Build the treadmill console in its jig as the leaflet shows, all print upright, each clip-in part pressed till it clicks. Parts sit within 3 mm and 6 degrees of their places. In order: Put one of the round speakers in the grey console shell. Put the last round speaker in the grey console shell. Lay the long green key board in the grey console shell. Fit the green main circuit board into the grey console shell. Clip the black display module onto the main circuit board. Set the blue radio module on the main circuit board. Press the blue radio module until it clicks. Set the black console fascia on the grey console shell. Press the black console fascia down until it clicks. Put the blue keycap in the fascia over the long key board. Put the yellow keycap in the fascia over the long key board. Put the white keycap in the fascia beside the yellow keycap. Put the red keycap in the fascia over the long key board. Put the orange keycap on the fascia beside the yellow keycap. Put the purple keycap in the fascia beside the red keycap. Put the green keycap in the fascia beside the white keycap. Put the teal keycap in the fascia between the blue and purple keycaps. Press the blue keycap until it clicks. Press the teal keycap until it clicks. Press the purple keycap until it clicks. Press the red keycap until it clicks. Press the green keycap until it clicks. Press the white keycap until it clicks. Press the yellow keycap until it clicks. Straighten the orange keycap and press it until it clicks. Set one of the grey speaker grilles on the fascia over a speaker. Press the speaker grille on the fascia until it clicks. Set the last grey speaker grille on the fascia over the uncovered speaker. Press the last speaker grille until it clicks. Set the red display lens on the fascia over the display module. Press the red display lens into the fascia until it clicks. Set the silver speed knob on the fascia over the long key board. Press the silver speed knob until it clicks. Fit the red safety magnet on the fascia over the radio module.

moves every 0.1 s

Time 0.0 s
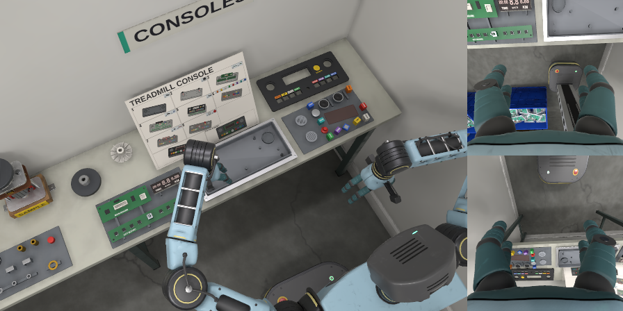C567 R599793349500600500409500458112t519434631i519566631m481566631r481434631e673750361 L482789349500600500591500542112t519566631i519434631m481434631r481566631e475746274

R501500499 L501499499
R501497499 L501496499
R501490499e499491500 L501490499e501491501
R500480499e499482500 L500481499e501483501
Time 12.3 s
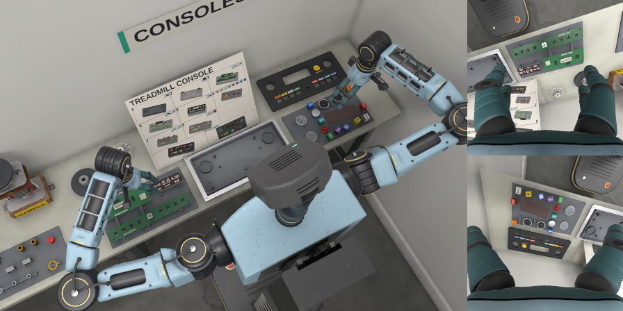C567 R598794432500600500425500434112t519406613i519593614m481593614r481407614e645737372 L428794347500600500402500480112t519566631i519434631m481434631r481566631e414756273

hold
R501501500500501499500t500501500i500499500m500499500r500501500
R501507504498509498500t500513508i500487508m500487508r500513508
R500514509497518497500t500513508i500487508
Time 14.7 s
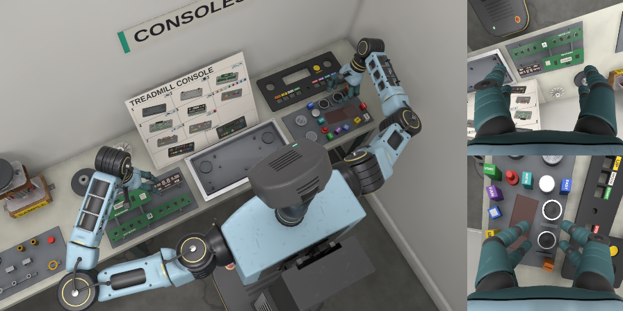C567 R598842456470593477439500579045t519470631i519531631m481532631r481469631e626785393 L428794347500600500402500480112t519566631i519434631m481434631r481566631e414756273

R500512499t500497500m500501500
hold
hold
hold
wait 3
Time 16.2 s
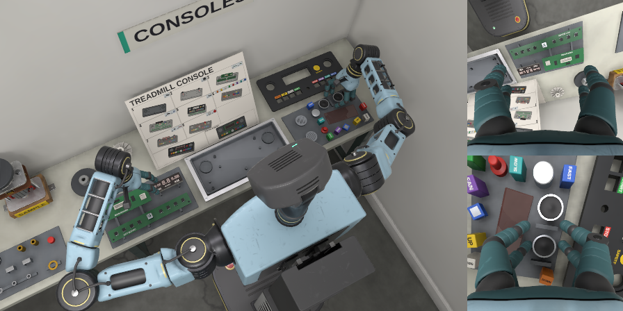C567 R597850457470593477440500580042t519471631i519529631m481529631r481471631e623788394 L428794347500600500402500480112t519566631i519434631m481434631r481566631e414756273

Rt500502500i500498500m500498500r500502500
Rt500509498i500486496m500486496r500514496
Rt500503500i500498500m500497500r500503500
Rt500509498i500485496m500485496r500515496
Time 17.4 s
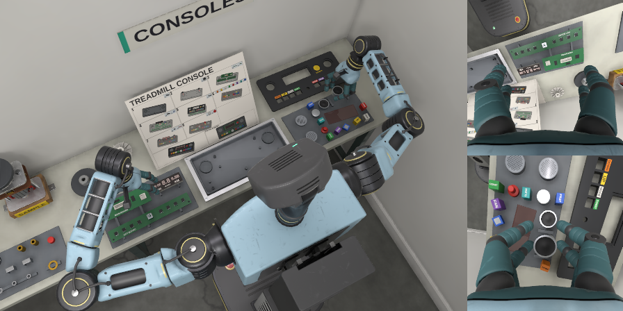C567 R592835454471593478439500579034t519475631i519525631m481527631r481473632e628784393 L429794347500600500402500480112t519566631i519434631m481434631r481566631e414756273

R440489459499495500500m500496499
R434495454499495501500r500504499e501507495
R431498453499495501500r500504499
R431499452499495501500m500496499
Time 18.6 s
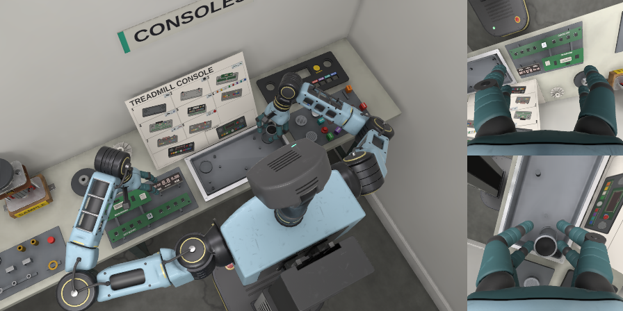C567 R532839414476593473426501568034t519475631i519525631m481526631r481474631e612800393 L428794346500600500402500480112t519566631i519434631m481434631r481566631e414756273

R496528496
R500521498m500493499r500506499
R501512499
hold
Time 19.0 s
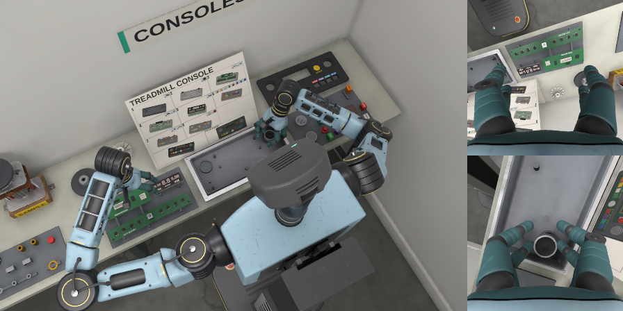C567 R531846413475593472426500567034t519475631i519525631m481526632r481474631e611802391 L428794346500600500402500480112t519566631i519434631m481434631r481566631e414756273

Rm500493498
Rr500507499
Rm500493498
Rm500493498
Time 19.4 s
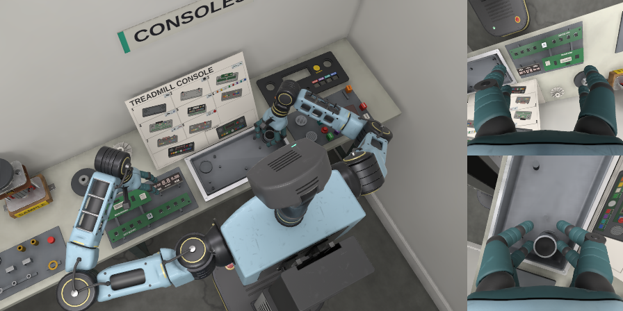C567 R531846413475593472426500568034t519475631i519525631m481526631r481474631e611802391 L428794346500600500402500480112t519566631i519434631m481434631r481566631e414756273

hold
Rr500508498
Rm500493498
hold
Rm500492498
Rr500509498
R500500500
R500501501
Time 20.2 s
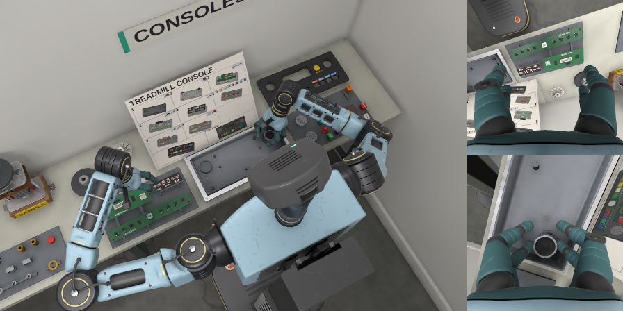C567 R531846414475593472426500568034t519475631i519525631m481526631r481474631e611802391 L428794346500600500402500480112t519566631i519434631m481434631r481566631e414756273

R500502502
R500503503
R499503503
R499503502m500491499
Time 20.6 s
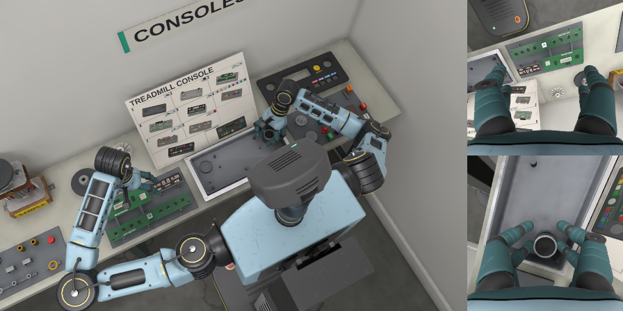C567 R531847415475593472426500568034t519475631i519525631m481526631r481474631e611802391 L428794346500600500402500480112t519566631i519434631m481434631r481566631e414756273

R500506501r500510498
R501509500
R501508499m500491498
hold
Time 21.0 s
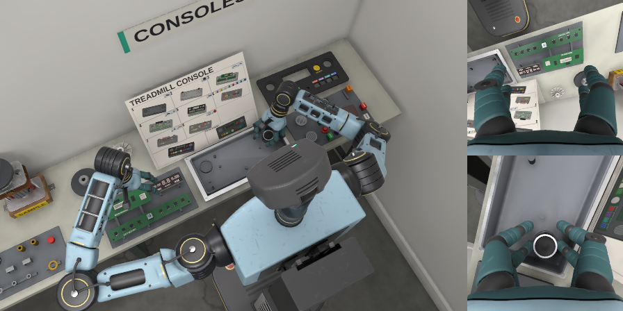C567 R530849415475593473426500568034t519475631i519525631m481526632r481474631e610803391 L428794346500600500402500480112t519566631i519434631m481434631r481566631e414756273

hold
R501502500
Rr500510497
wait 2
R501496500m500491497
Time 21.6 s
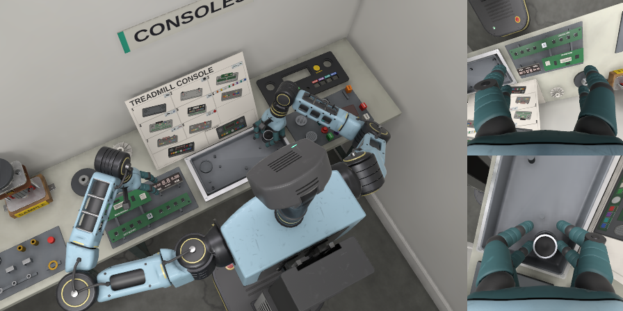C567 R530850415475593473426500568034t519475631i519525631m481525631r481474631e610803391 L428794346500600500402500480112t519566631i519434631m481434631r481566631e414756273

R501491500r500511498
R501490500m500490497
hold
hold
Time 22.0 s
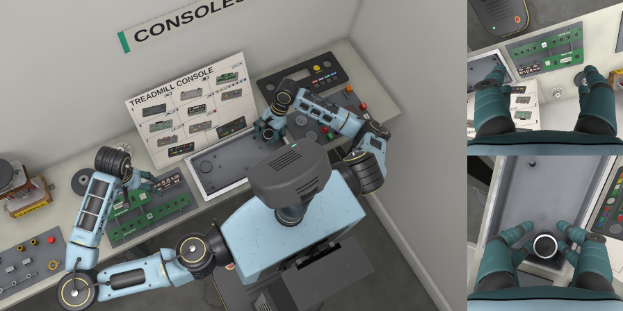C567 R531847415475593473426500568034t519475631i519525631m481526631r481475631e610802392 L428794347500600500402500480112t519566631i519434631m481434631r481566631e414756273

R501499499
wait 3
R502502500496500503500r500511497
R503504501493500506500m500489497
R503508502493500506500
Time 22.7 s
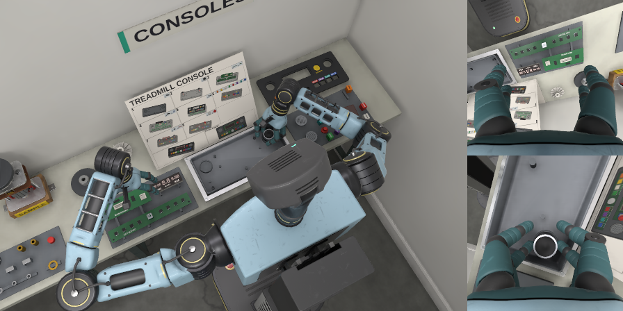C567 R531848415472591469426501568034t519475631i519525631m481526631r481475631e611803391 L428794346500600500402500480112t519566631i519434631m481434631r481566631e414756273

R502511501496500503500
hold
R501505499
Rm500489498
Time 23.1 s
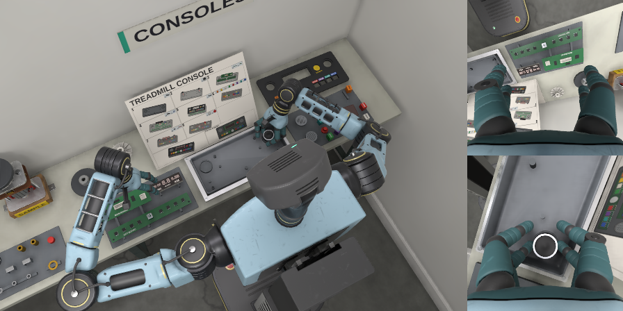C567 R531850415470589466426501567034t519475631i519525631m481526631r481475631e610803391 L428794346500600500402500480112t519566631i519434631m481434631r481566631e414756273

Rm500488498r500511498
hold
Rr500512498
hold
Rm500488498
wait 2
R501498499
R501493499
R501493499m500487498
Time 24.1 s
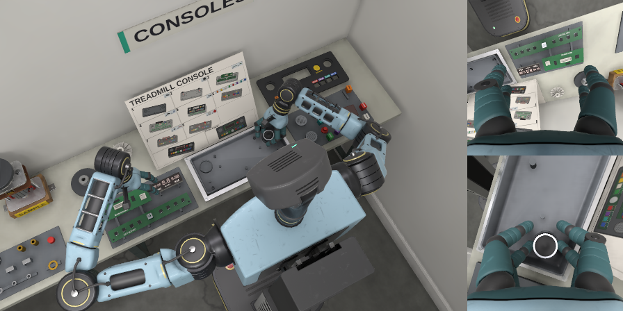C567 R531849415470589466426501567034t519475631i519525631m481526631r481475631e611803391 L428794346500600500402500480112t519566631i519434631m481434631r481566631e414757273

R501494499r500512497
hold
Rm500487497
hold
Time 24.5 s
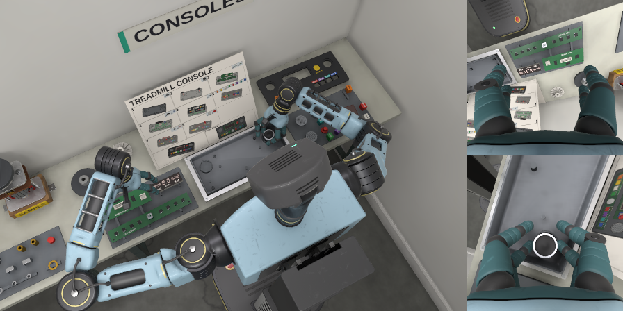C567 R531848415470589466426501568034t519475631i519525631m481525632r481475632e611803391 L428794346500600500402500480112t519566631i519434631m481434631r481566631e414756273

Rm500487496
hold
Rr500513496
hold
Rm500487496
hold
R501500500
R501500500499500502500m500487496r500513496
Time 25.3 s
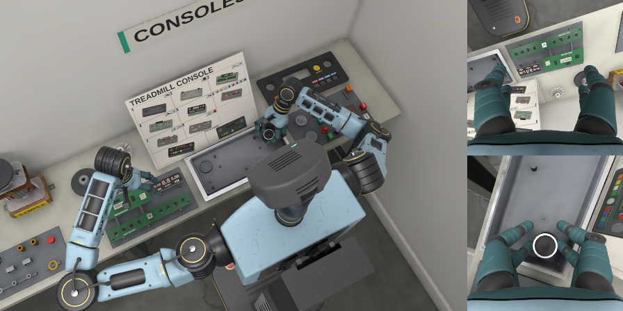C567 R531848415470589466426501567034t519475631i519525631m481525631r481475631e611803391 L428794346500600500402500480112t519566631i519434631m481434631r481566631e414756273

R501501501497500503500
R502502501496500504500
R502503502496500504500m500487496
R502506501
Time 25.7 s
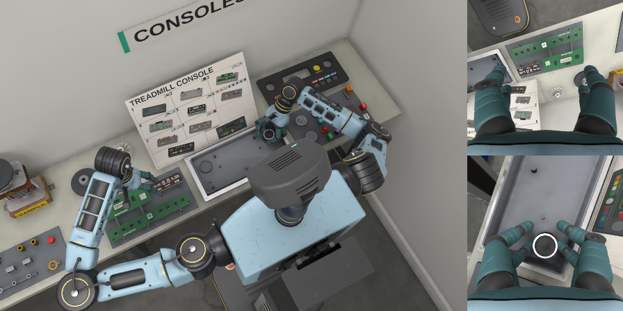C567 R531849416466586462426501567034t519475631i519525631m481525631r481475631e611803390 L428794346500600500402500480112t519566631i519434631m481434631r481566631e414756273

R501509500499500502500
R501508499m500487496
Rm500487496r500514496
hold
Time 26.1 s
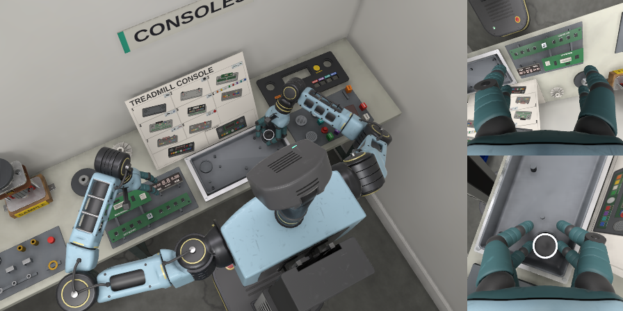C567 R531850416465585462426500567034t519475631i519525631m481525630r481475631e611804390 L428794346500600500402500480112t519566631i519434631m481434631r481566631e414756273

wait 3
Rm500487497r500514497
hold
hold
R501503499499500501500
R501502499m500487498r500515497
R501500499498500502500
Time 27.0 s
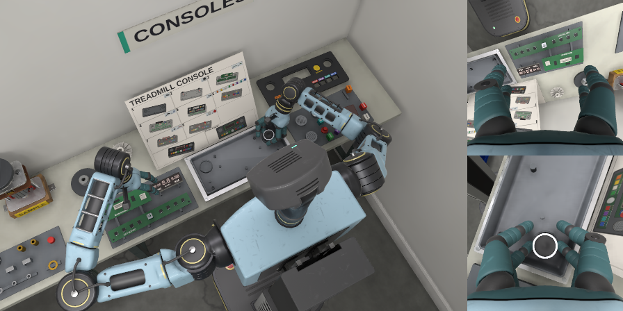C567 R531850416465585461426500567034t519475631i519525631m481525630r481474631e611804390 L428794346500600500402500480112t519566631i519434631m481434631r481566631e414757274

R500499499498500502500
R500501498498500502500r500515497
R500503498r500515497
hold
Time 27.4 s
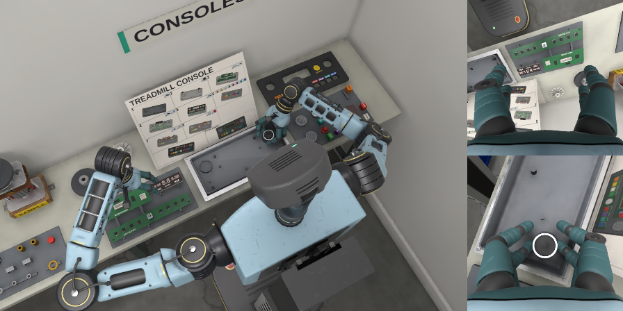C567 R531849416463584460426500568034t519475631i519525631m481525631r481474631e611804390 L428794347500600500402500480112t519566631i519434631m481434631r481566631e414756273

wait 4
Rr500516496
hold
hold
Rt500493500i500507500m500494498r500508498
Rm500496498r500507498
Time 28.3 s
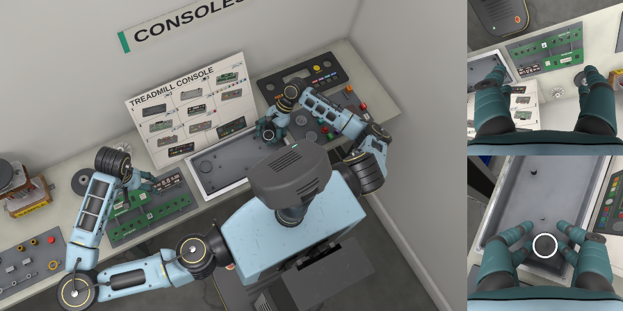C567 R531849416463584460426500567035t519474631i519526631m481525631r481474631e611804390 L428794346500600500402500480112t519566631i519434631m481434631r481566631e414756273

Rm500497498r500506498
Rt500497500m500498499r500505498
Rm500499499r500504498
Rm500499500r500502499
Rm500501500r500501499
Rm500502501r500500501
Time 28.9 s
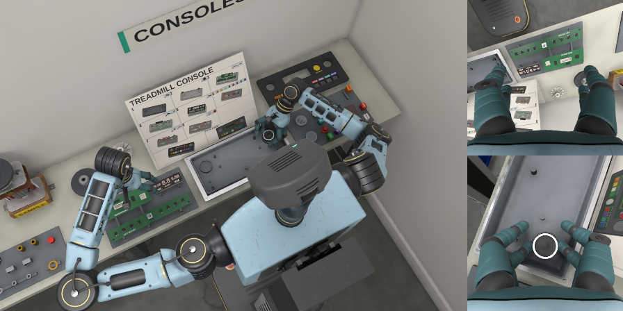C567 R531850416463584460426500568047t519468631i519531631m481526630r481473630e611804390 L428794346500600500402500480112t519566631i519434631m481434631r481566631e414756273

Rm500503501r500499500
Rm500504501r500498501
Rm500505501r500498501
Rm500506501r500497501
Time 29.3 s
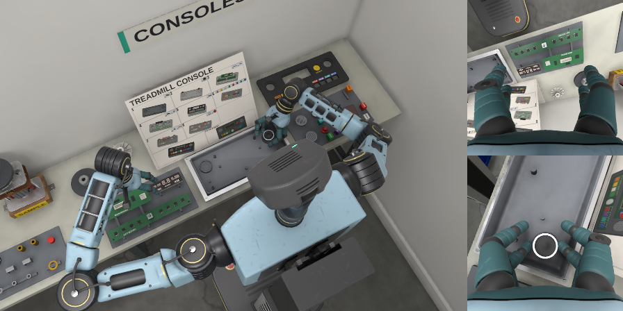C567 R531850416463584460426499568048t519468631i519531631m481527630r481472631e611804389 L428794346500600500402500480112t519566631i519434631m481434631r481566631e414756273

Rm500507502r500497501
Rm500508502r500497501
Rm500509502
R500502500m500509501r500498500
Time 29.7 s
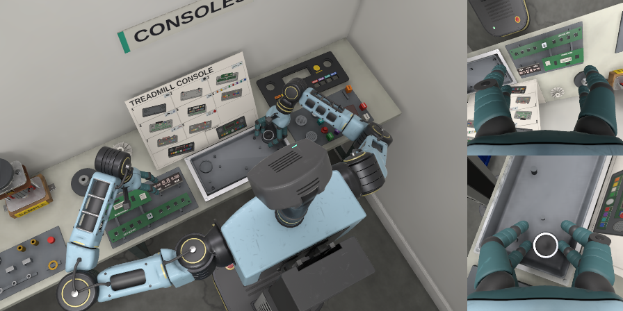C567 R531850415463584460426499568048t519468631i519531631m481528631r481469632e611804389 L428794346500600500402500480112t519566631i519434631m481434631r481566631e414756273

Rm500510501
Rm500510501
R500495500m500511501
R500484500m500512501
R502470502500501500500
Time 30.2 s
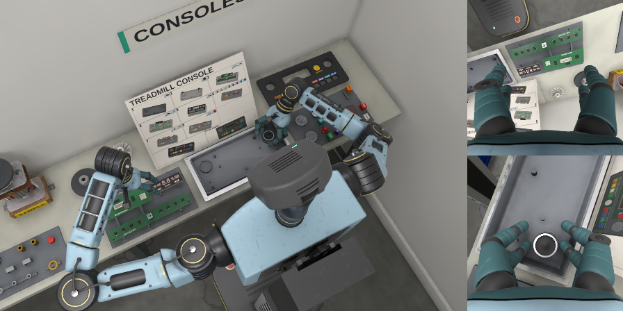C567 R531848416463584460426499568048t519468631i519531631m481534632r481468631e611804390 L428794347500600500402500480112t519566631i519434631m481434631r481566631e414757274

R507459504500503500500
R520460512500509500500m500498499
R538470524500517499500m500494499
R553483535500525499500m500493499
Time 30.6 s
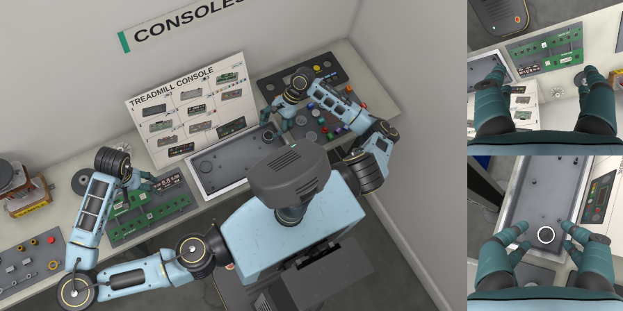C567 R535836418460584463431499572048t519468631i519531631m481538632r481468631e617799390 L428794346500600500402500480112t519566631i519434631m481434631r481566631e414756273

R562491541500529499500
R565494543500531499500i500501500m500498500
R565495543500531499500
R564495542500531499500
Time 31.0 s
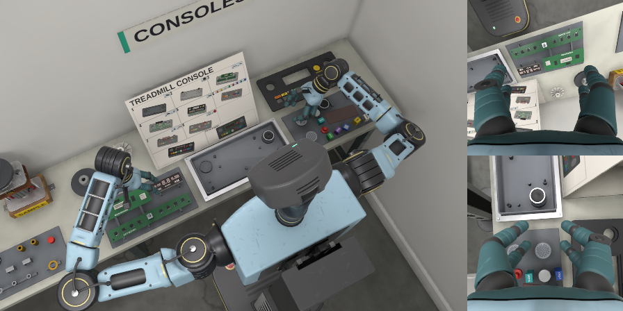C567 R558832435450584481464500593048t519468631i519532631m481533631r481468631e632790384 L428794347500600500402500480112t519566631i519434631m481434631r481566631e414756273

R561495540501529499500
R555500536501526499500
R546509530501522499500
R533519522500516499500
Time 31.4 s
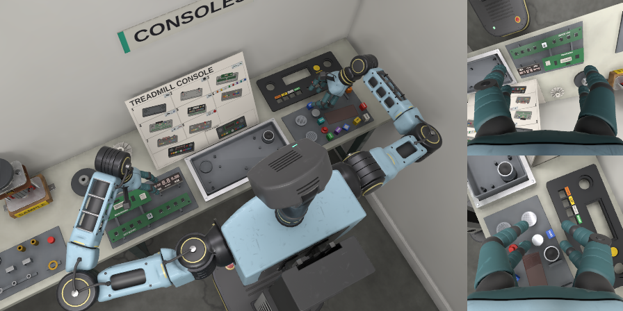C567 R576832447446584496493500600048t519468631i519532631m481533631r481468631e639784380 L428794346500600500402500480112t519566631i519434631m481434631r481566631e414756273

R519527512500510499500
R508528505
R503524500
R501515499
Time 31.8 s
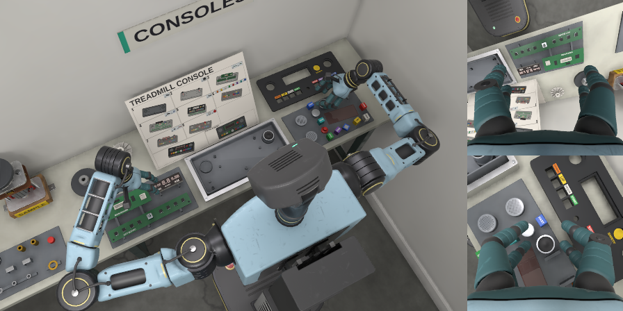C567 R583841452447585502504500600048t519468631i519532631m481533631r481468631e638787379 L428794347500600500402500480112t519566631i519434631m481434631r481566631e414756273

hold
hold
hold
hold
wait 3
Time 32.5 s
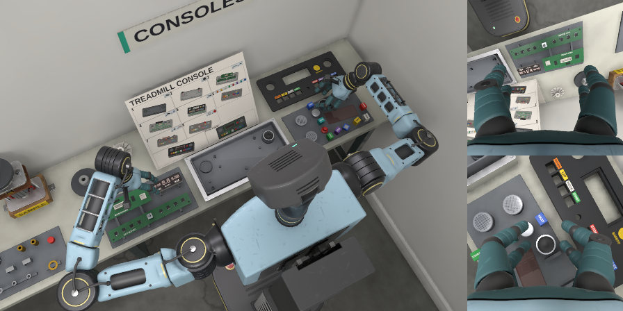C567 R583843452447585502504500600048t519468631i519532631m481533631r481468631e637788379 L428794347500600500402500480112t519566631i519434631m481434631r481566631e414756273

R500506501
R500512502
R500516501
R499515500
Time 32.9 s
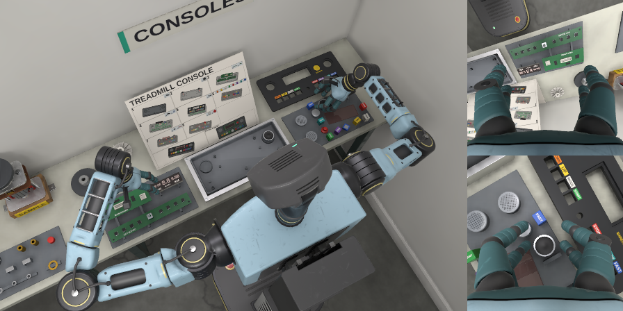C567 R583847452447585502504500600048t519468631i519532631m481533631r481468631e636789379 L428794347500600500402500480112t519566631i519434631m481434631r481566631e414756273

R500510499
R500505499t500505500i500495500m500495500r500505500
hold
Rt500505500m500495500r500505500
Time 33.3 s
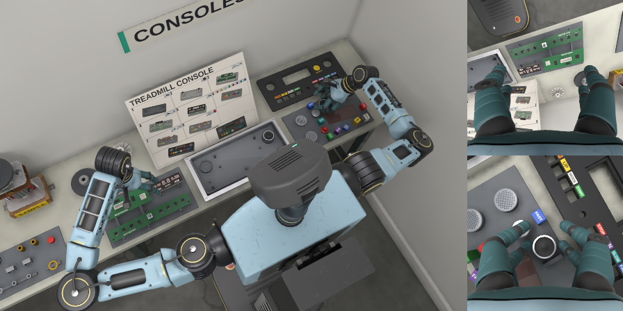C567 R583849452447585502504500600041t519472631i519529631m481530631r481471631e635791379 L428794347500600500402500480112t519566631i519434631m481434631r481566631e414756273

Rt500504500i500496500m500495500r500504500
Rt500508498i500488498m500488497r500513497
Rt500502500i500498500m500497500r500502500
R500497499t500507498i500489497m500487497r500513496
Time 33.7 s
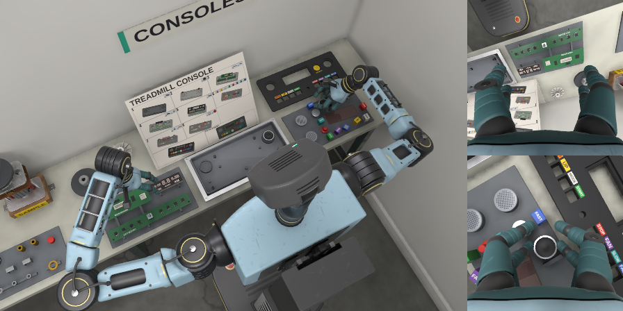C567 R583849452447585502504500600029t519477630i519522630m481526631r481474631e635791379 L428794347500600500402500480112t519566631i519434631m481434631r481566631e414756273

R500485499t500497501i500503501m500499500r500501500
R500471499
R496459496500499500500m500499500
R488455492500497500500m500498500
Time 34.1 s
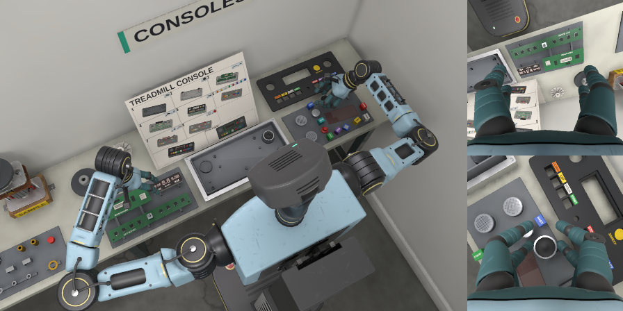C567 R583842452447585502504500600032t519475631i519523631m481527631r481474631e637787379 L428794347500600500402500480112t519566631i519434631m481434631r481566631e414756273

R470464480500490500500
R451478469500484500500m500497500
R437490460500479500500r500503500
R431495456500477500500m500496499r500503499
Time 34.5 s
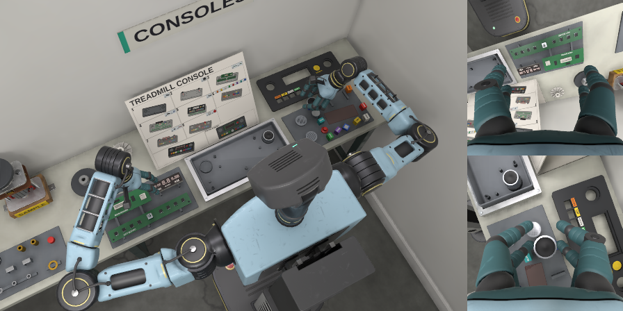C567 R565832442449585493485500599034t519475631i519524631m481526632r481474632e637786381 L428794347500600500402500480112t519566631i519434631m481434631r481566631e414756273

R429498454499476501500
R428498454499476501500
R427499454499476501500r500504499
R427498455500476501500
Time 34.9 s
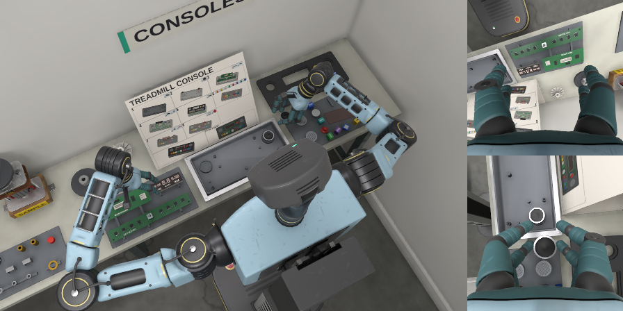C567 R540832426453585478458501591034t519475631i519524631m481526631r481474631e626794387 L428794347500600500402500480112t519566631i519434631m481434631r481566631e414756273

R427498454500476501500m500496499
R427498454500476501500
R427498454500476501500r500505499
R428498454500477501500
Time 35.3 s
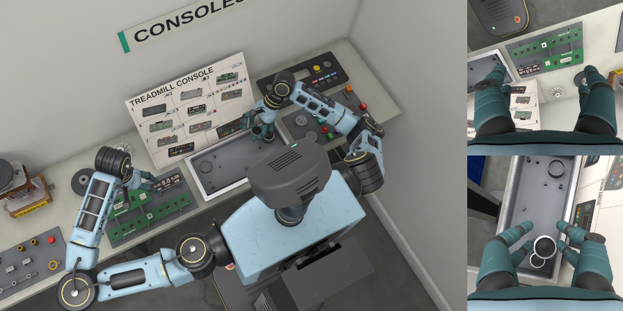C567 R515831410461585465434501575034t519475631i519524631m481526631r481474631e606802394 L428794346500600500402500480112t519566631i519434631m481434631r481566631e414756273

R428498454500477501500
R428499454500477500500m500495499
R430499456500477500500r500506499
R434500458500478501500
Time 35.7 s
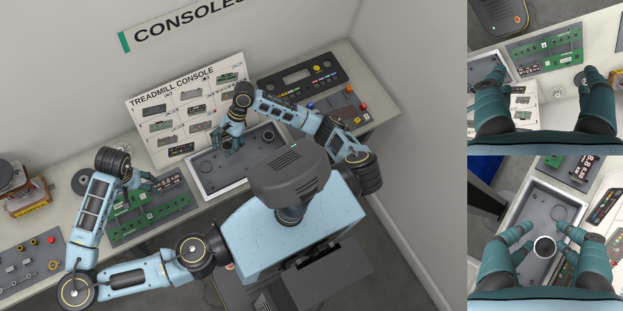C567 R490831395473585455416501554034t519475631i519524631m481526631r481474631e580803397 L428794346500600500402500480112t519566631i519434631m481434631r481566631e414756273

R443506463500481501500
R455515470500485501500
R472526481500491501500
R486532490r500506499
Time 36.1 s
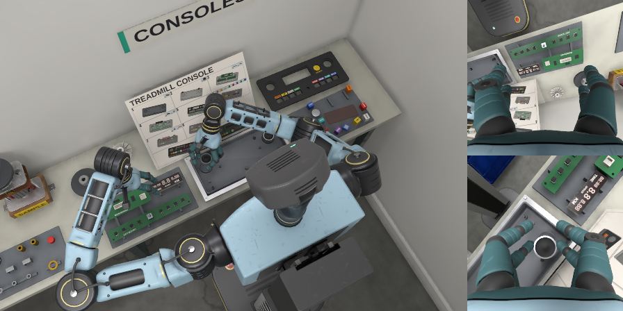C567 R475837385481585451408501539034t519475631i519524631m481526631r481474631e561800394 L428794346500600500402500480112t519566631i519434631m481434631r481566631e414756273

R496530496m500494499
R500522499501500501500
R501512500
R501505500r500507499
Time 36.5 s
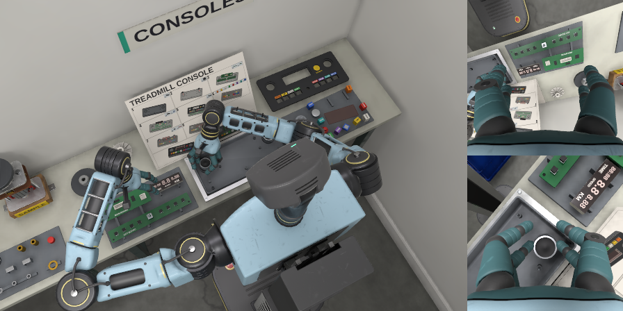C567 R475845385480585451408501538034t519475631i519524631m481526631r481474631e560802392 L428794346500600500402500480112t519566631i519434631m481434631r481566631e414756273

hold
hold
Rm500493499
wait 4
R502499500
Rm500492498
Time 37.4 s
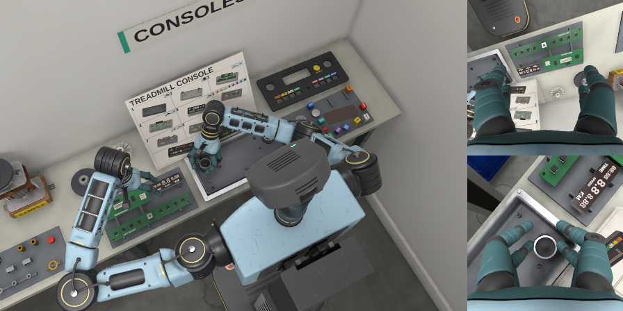C567 R475845385480585451408500539034t519475631i519524631m481526631r481474631e560802392 L428794346500600500402500480112t519566631i519434631m481434631r481566631e414756273

Rr500507498
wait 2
R501501499
R501503498r500508498
R502507498
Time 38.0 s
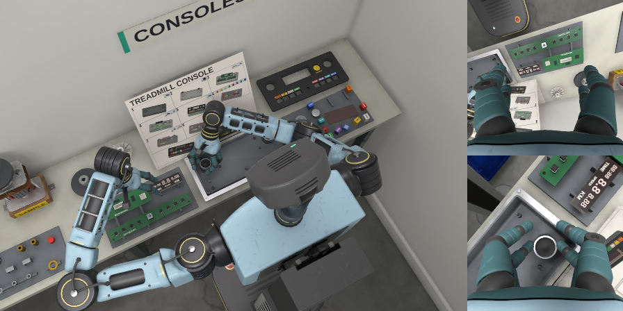C567 R475846385480585451408500539034t519475631i519524631m481526631r481474631e560803392 L428794346500600500402500480112t519566631i519434631m481434631r481566631e414756273

R502509498m500492498
R502508499
hold
hold
